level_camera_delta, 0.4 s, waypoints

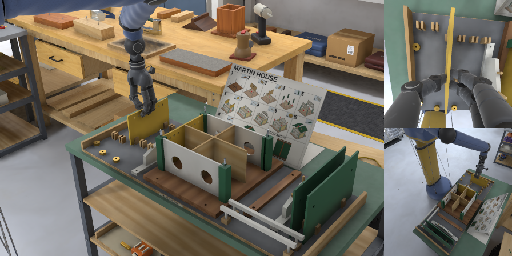R -214 833 1651, 5 100 -4, 74 -6 -67, 0, tips 0 -12 176, 15 10 178, -15 10 178. Base. Camera 968, -1 49 87, 100 3 0

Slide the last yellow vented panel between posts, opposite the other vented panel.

R499496501t500530483i500475487m500477488 B500500500
